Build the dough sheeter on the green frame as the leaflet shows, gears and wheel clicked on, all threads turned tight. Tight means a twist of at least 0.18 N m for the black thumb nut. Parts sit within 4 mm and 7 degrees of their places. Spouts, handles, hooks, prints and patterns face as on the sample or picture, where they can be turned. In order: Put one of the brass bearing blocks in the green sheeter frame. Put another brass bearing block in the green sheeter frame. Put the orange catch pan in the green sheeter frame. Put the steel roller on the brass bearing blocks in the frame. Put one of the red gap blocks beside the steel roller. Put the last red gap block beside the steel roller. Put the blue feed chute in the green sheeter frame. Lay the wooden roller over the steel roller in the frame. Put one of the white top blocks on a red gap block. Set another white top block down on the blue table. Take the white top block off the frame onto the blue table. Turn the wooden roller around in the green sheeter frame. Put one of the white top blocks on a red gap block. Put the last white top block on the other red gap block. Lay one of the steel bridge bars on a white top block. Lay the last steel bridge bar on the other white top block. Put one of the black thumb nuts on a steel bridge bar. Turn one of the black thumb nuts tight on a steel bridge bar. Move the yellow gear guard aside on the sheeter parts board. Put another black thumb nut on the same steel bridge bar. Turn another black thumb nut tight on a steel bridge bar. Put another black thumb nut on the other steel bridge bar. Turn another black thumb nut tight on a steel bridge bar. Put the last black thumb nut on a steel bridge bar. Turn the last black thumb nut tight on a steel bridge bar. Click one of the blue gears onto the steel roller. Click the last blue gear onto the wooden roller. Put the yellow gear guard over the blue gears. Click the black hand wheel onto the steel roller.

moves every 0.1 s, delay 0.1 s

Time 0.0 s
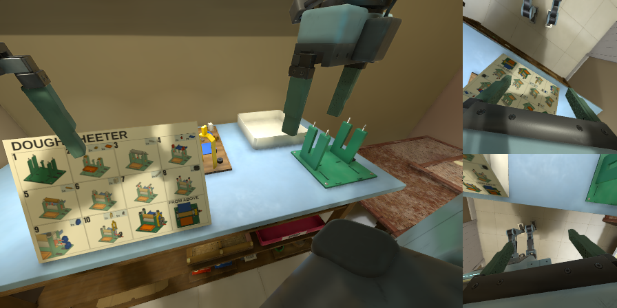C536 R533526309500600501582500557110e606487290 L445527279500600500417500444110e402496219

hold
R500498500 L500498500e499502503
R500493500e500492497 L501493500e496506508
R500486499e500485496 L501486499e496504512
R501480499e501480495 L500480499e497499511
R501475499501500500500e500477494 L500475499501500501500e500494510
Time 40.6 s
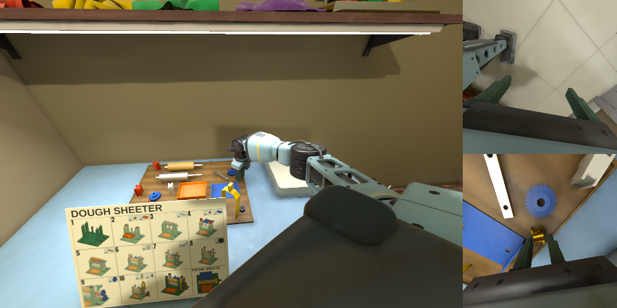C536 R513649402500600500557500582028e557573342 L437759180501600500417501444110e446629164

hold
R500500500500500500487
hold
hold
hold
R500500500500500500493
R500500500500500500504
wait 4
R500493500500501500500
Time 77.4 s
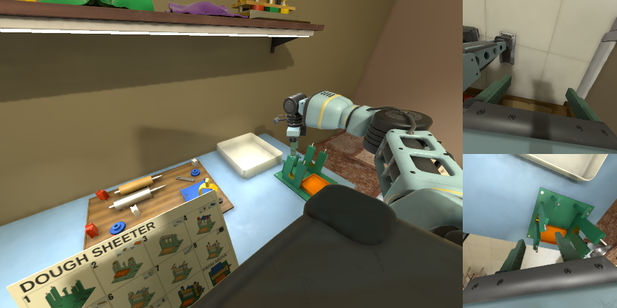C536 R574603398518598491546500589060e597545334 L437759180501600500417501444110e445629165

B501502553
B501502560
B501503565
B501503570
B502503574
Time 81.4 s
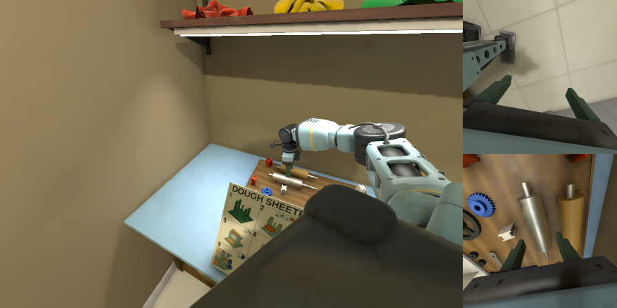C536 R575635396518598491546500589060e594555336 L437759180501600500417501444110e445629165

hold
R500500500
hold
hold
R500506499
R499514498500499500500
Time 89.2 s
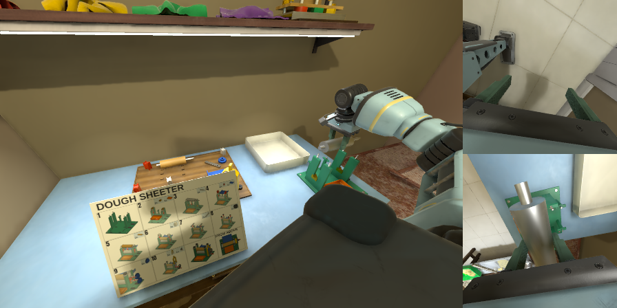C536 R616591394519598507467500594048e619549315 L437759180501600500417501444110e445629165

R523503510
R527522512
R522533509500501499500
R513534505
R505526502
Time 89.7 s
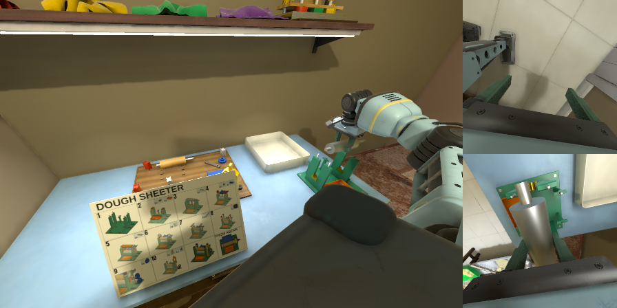C536 R627600399520598506468501595048e616549318 L437759180501600500417501444110e445629165

R502516500
R500508499
R499503499
R499500500
R500499500
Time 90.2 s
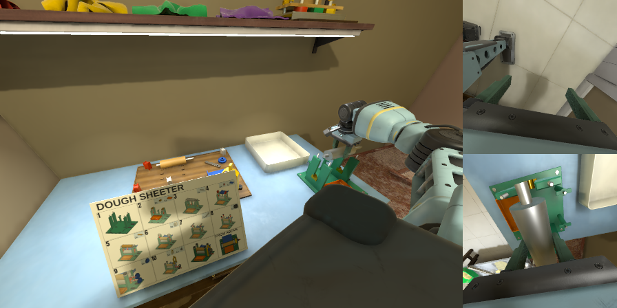C536 R628608399520598506468500595048e616550319 L437759180501600500417501444110e445629165

hold
R499498499
hold
hold
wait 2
R500504499501501501500
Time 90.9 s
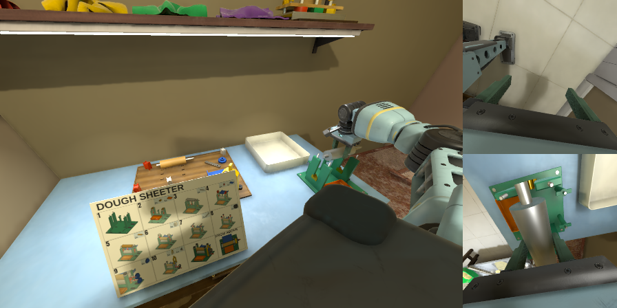C536 R628608399520598506468500595048e616550319 L437759180501600500417501444110e445629165

R499513500502501501500
R499524500
R499533500
R499535500
R499531499
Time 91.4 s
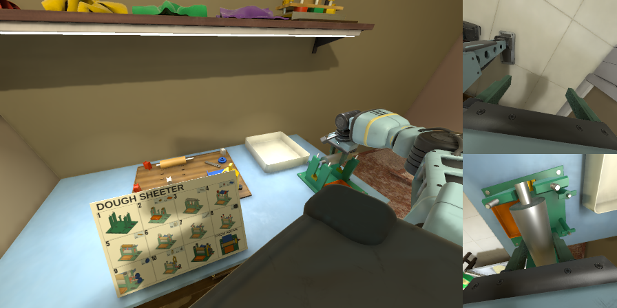C536 R628619400519598508469499595048e615552319 L437759180501600500417501444110e445629165

R500521499
R500512499
R499505500
R499502500
R500500499
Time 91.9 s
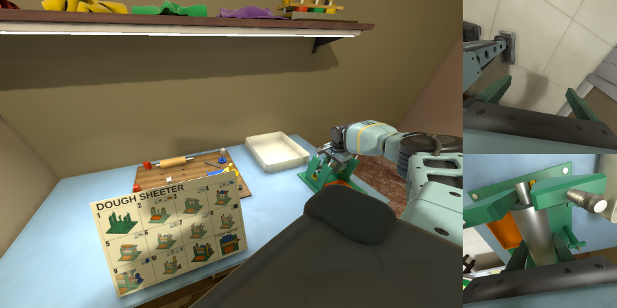C536 R628631400519598508469498595048e613555322 L437759180501600500417501444110e445629165

hold
hold
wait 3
R500498500
R499500500
R499502500
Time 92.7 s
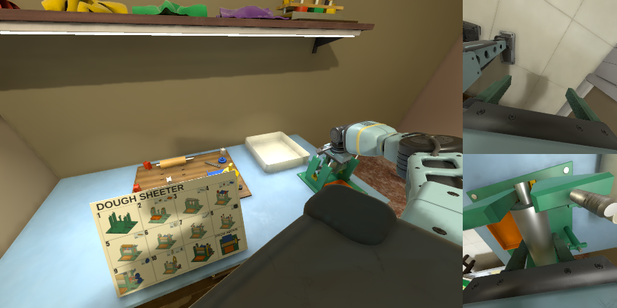C536 R628632400519598508469498595048e613555322 L437759180501600500417501444110e445629165

R500503500
R500503500
R499503500
R499503500
R500503499
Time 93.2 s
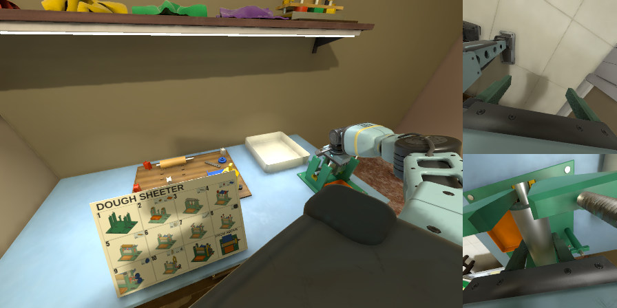C536 R628635400519598508469498595048e612556323 L437759180501600500417501444110e445629165

R500503499
R500503500
R500503500
R499503500
R499503499
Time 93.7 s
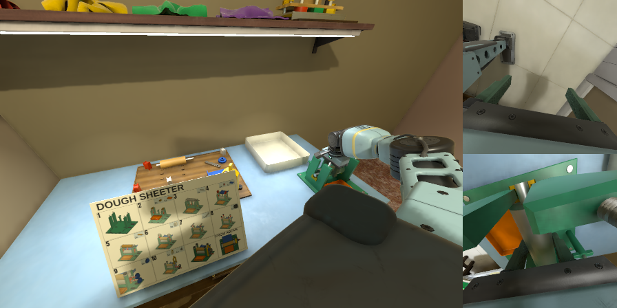C536 R628638400519598508469499595048e610557324 L437759180501600500417501444110e445629165

R500503499
R500502500
R499501500499500500500
hold
hold
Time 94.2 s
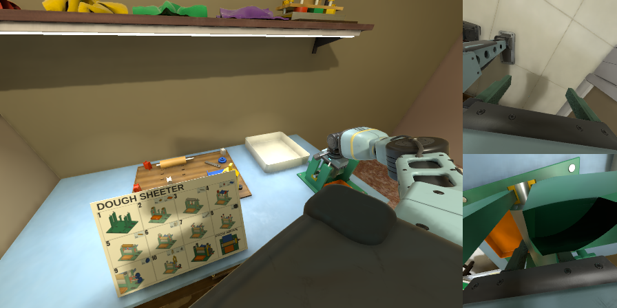C536 R628639400520598508469499595048e610558325 L437760180501600500417501444110e445629165

R500498500
hold
hold
hold
hold
R500500500500500500510
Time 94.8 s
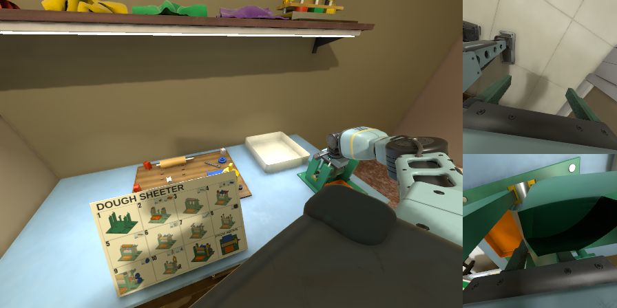C536 R628639400520598507469499595048e610558324 L437759180501600500417501444110e445629165

R500500500500500500508
hold
hold
R500497500
R499490500
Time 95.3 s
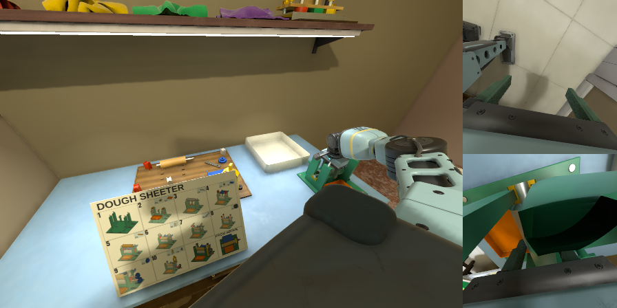C536 R628639400520598507469499595056e610558325 L437759180501600500417501444110e445629165

R498479500500501501500
R498467500501504501500
R494460502502508501500
R487461503502513502500
R480465505502517503500
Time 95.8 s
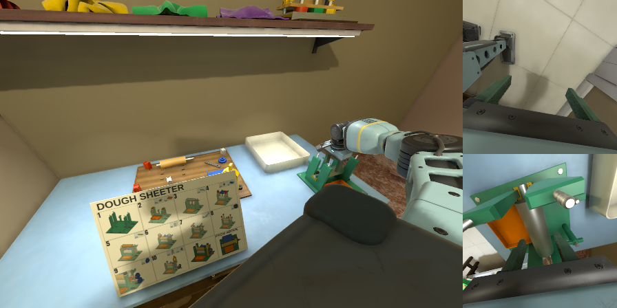C536 R627626400519598508475497597056e613554321 L437759180501600500417501444110e445629165

R475469506502518503500
R469474505502517503500
R464480502502517503500
R461486499502518503500
R460491498502518503500
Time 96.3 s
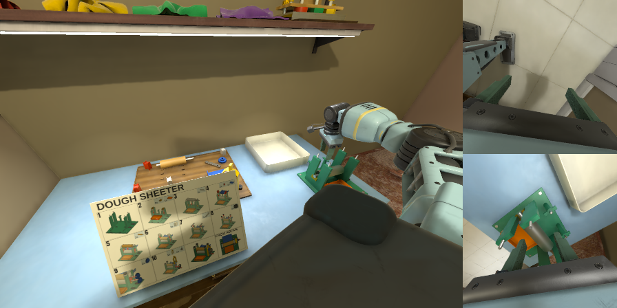C536 R612610402515599506508493599056e612551323 L437759180501600500417501444110e445629165

R459494498502518503500
R458496497502518503500
R458497495501518502500
R458498495501518503500e490497509
R459500495501518503500e489496509
